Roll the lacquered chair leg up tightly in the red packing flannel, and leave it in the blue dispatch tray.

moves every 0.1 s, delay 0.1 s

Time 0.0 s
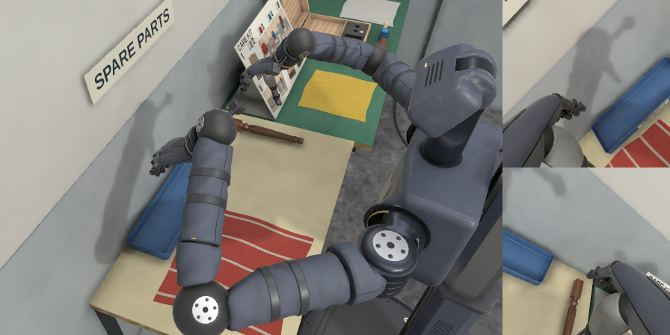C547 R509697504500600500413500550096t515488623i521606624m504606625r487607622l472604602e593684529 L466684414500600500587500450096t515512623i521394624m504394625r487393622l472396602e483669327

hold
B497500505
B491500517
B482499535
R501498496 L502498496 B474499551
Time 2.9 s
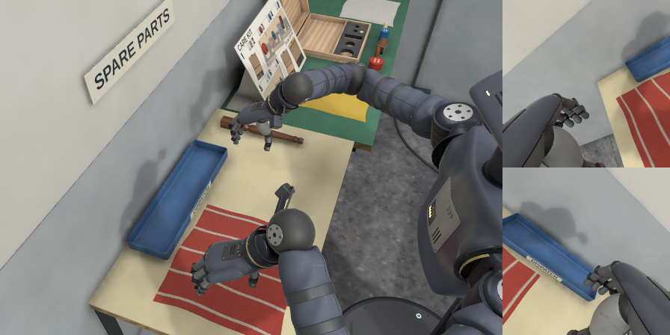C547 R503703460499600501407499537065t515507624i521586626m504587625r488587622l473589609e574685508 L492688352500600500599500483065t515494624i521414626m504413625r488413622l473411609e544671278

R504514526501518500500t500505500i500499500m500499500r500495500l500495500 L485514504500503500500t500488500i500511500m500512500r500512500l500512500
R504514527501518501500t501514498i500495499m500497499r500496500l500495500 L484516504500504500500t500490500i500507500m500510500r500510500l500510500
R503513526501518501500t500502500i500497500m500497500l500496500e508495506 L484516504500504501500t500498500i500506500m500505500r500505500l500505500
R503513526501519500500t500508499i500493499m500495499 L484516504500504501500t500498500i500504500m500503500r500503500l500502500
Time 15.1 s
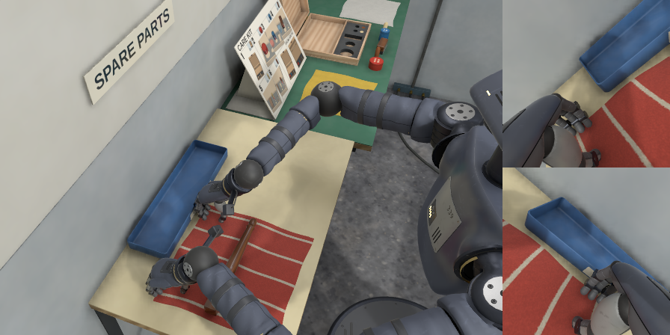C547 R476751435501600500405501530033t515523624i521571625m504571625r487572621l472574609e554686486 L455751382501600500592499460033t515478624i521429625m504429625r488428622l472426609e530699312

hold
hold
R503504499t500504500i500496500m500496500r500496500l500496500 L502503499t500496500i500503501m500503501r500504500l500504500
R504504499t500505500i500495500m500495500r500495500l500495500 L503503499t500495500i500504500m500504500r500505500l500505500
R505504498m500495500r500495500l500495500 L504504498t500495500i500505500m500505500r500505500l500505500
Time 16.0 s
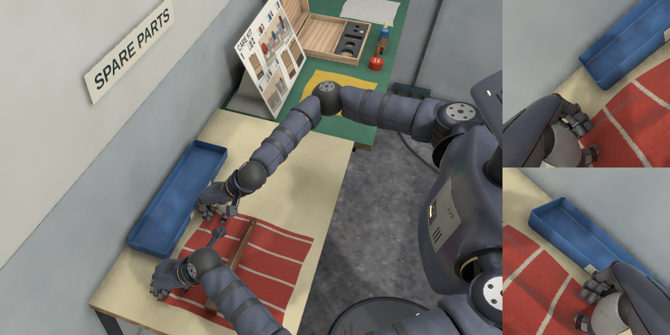C547 R478751434501600500405501530021t515529624i521565626m504564625r487564622l472566609e554686486 L457751381501600500592499460021t515471624i521434626m504436625r488436622l472434609e531699310

R505502498t500504500i500494500m500495500r500495500l500494500 L504502498t500496500i500506500m500505500r500505500l500505500
R505501498t500504500i500494500m500495500r500495500l500494500 L504501497t500496500i500506500m500505500r500505500l500505500
R504501498t500504500i500494500m500495500r500495500l500494500 L504501497t500496500i500506500m500505500r500505500l500506500
R503500499t500504500i500494500m500495500r500495500l500494500 Lt500496500i500506500m500505500r500505500l500506500
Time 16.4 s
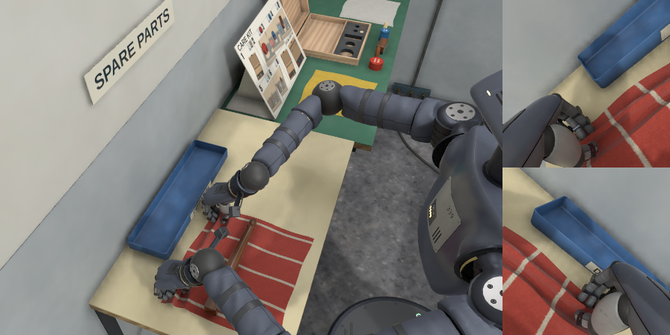C547 R479751434501600500405501530010t515533624i521559626m504558625r487558622l472558609e554686487 L459751381501600500592499460009t515466624i521441626m504442625r488442622l472440609e532699308

Rt500504500i500494500m500495500r500495500l500494500 L501500499t500495500i500506500m500505500r500505500l501506500
Rt500504500i500494499m500495500r500495500l500494500 Lt500495500i500507499m500505500r500506500l501506500
R500500500t500504500i500493499m500494500r500495500 Lt499495500i500507499m500505500r500506500l500506500
Rt500505500m500495500r500495500 Lt499494500m500505500
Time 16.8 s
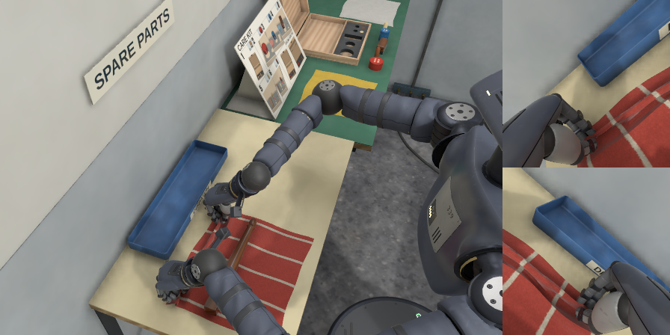C547 R480751433502600500405502530000t515538624i521552626m504552626r487552622l472551610e555686487 L459751380501600500592499460000t515461625i521447626m504448626r488448622l472447610e532699308

R501499500t500506500 L501499500t500492499i500505498
R503494499t500504499i500497499m500498499 L503494499t500493498m500502499
R506488498t501511497i499494498m500496498 L506488497t501487496i499507498m500504498e500493492
R510483496t501516494i499491496m501495497 L510483496t502481493i499510496m500505497e501490488
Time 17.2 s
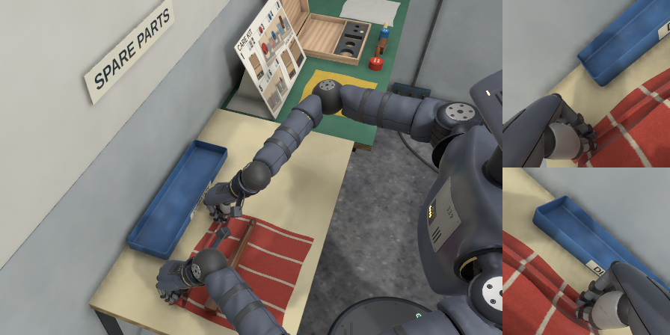C547 R481750433502600500405502530000t515537626i521550625m504549626r487547622l472548610e555686487 L460750380502600499592498460000t515462626i521450625m504451626r488453622l472451609e532699307

R513481495t502519493i499490496m501494497 L512481495t502479493i499511496
R513480495 L513481495m501505497
R513482495 L513482495
R512484496 L512484496t501481493
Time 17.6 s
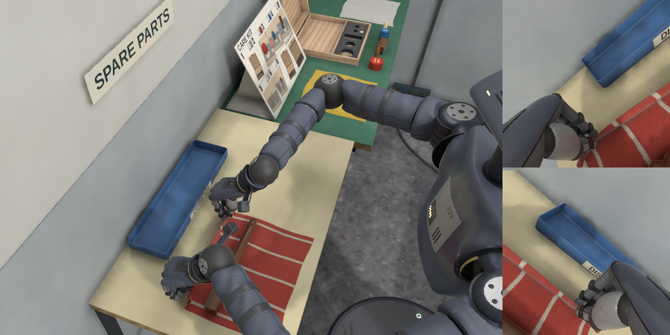C547 R485743431502600500405502530000t515539625i523549625m504548626r487547622l472548610e555682489 L464743378501600500592499460000t516460626i523449626m503451626r488453622l472452609e532695302

R511487496 L510487496
R507493498 L507492498
R502497499
hold
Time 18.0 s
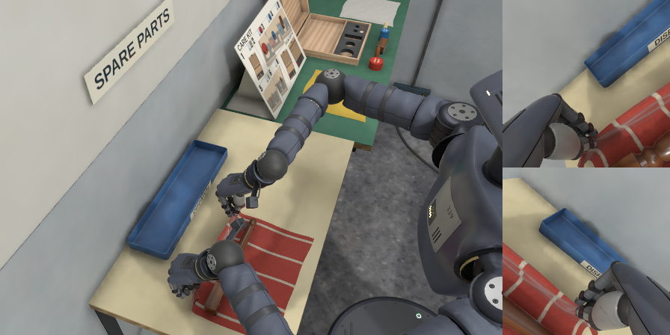C547 R490737430502600500405502530000t515539625i523549625m504548626r487547622l472548610e556680491 L469737376501600500592499460000t516460626i524449626m504451626r488453622l472452609e533694298

hold
hold
L500500500
hold
R502500499 L502500499
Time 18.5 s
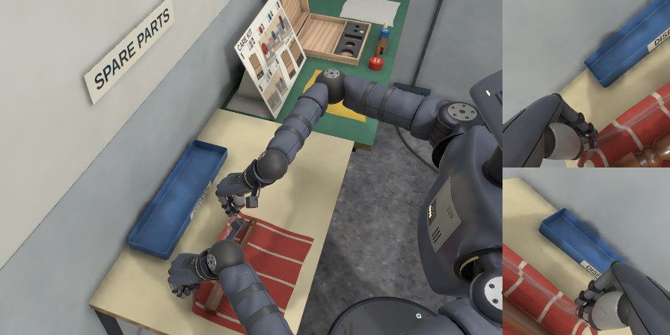C547 R490737429502600500405502530000t515539625i523549625m504548626r487547622l472548610e556680491 L469737376501600499592498460000t516460626i524449626m504451626r488453622l472452609e533694298

R509501497 L507500497
R516501494 L512500495
R521502492 L518501494
R523502492 L520502492
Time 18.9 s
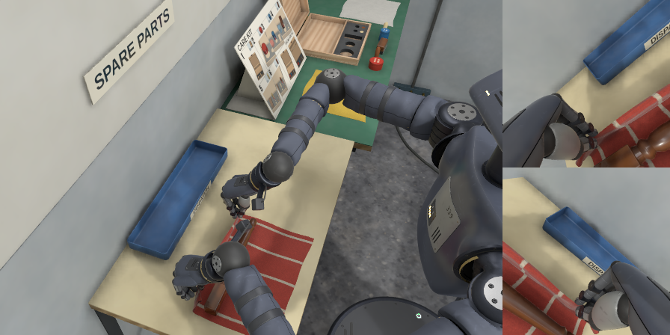C547 R494737428502600500405502530000t515539625i523549625m504548626r487547622l472548610e556680491 L472737375501600500592499460000t516460626i524449626m504451626r488453622l472452609e534694296

R522504492 L519503493
R519505493 L517503493
R517507493 L516505494
R516507494 L515506494e506499489
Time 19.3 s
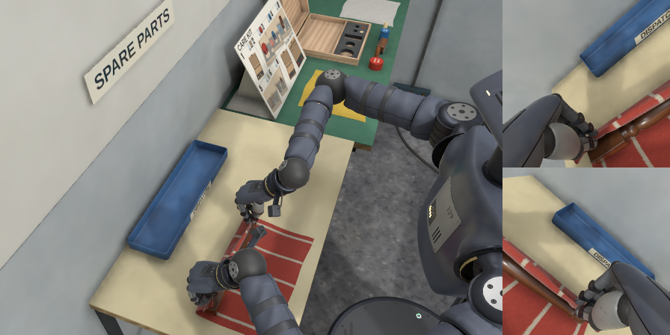C547 R503739424501600500405502530000t515539625i523549625m504548626r487547622l472548610e557681492 L480739372501600500592499460000t516460626i524449626m504451626r488453622l472452609e538695290

R516507494 L514506495
R514507495 L513505496
R513507495 L511506496
R512506495t501516494i497491496m500496497r500501500l500501500 L509505496t501482494i497510496l500499500
